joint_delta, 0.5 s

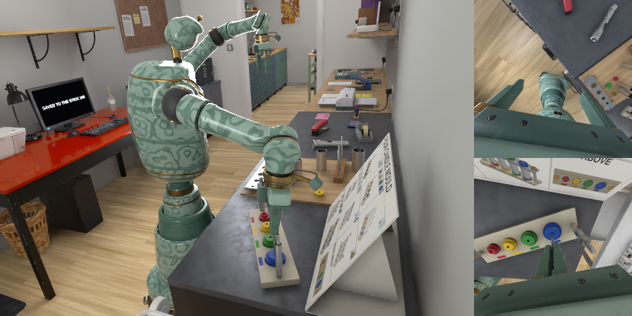R joints 57 106 -74 66 135 -93 2, 201 -749 112, -11 2 -99, -24 -97 1, 5. L joints 135 24 -102 86 164 -120 101, 474 110 368, 0 0 -100, 0 -100 0, 110. Torso joints 312. Base. Camera -3 -1360 569, 19 90 -38, 97 -24 -8

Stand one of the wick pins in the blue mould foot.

R499493485495498520489495 B500500500
